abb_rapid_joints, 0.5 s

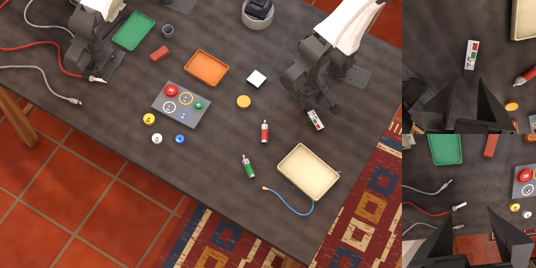R joints 0 26 73 83 89 0, 396 -295 121, -3 2 -100, -1 100 2, 75. L joints 20 -22 137 67 90 -110, 240 277 56, -3 0 -100, 76 -65 -2, 44. Camera 1154 409 1799, -36 -19 -91, -45 89 -1
T_ROB_R: MoveAbsJ [0.2,26.0,72.9,82.6,88.7,-0.3], vmax, fine, tool0;
T_ROB_R: g_MoveTo 75.0;
T_ROB_L: MoveAbsJ [19.9,-22.2,137.0,66.6,89.6,-110.4], vmax, fine, tool0;
T_ROB_L: g_MoveTo 43.9;

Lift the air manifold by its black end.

T_ROB_L: MoveAbsJ [19.9,-19.8,143.4,57.4,89.4,-108.6], vmax, fine, tool0;
